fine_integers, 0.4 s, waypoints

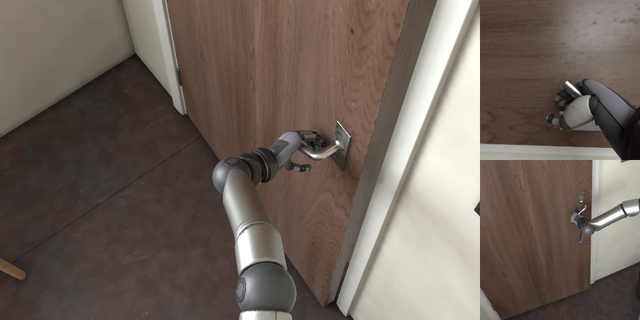R 697 -178 926, 7 -69 -72, 91 -25 34, 26, tips 13 20 104, 18 59 105, 3 59 105, -10 60 102. Camera 23 -169 2358, 41 8 -91, 14 -99 -2
69666,-17766,92611,20206,13412,-4501,2638,1285,1982,10413,1764,5874,10540,342,5885,10512,-1042,6003,10237

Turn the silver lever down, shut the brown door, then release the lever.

72550,-22131,91410,19675,14090,-3974,2699,1298,1962,10416,1761,5896,10538,342,5962,10529,-1045,5996,10241
